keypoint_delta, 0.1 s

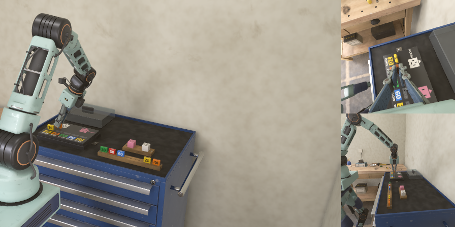R -425 665 1391, -43 89 15, 32 0 95, 7. Base. Camera 1700, 3 39 92, 100 -9 0

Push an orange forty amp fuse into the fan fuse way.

R500504500502500507498500493
